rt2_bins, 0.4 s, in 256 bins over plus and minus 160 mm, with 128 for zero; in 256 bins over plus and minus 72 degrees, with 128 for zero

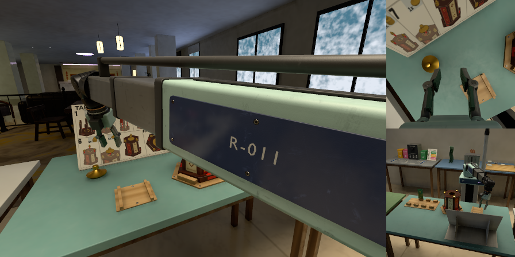R 801 216 146, 31 -16 -94, -47 -88 0, 44. Camera 102 209 365, 87 -42 -26, -43 -90 -2

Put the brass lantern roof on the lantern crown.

0 138 169 104 125 122 149 139
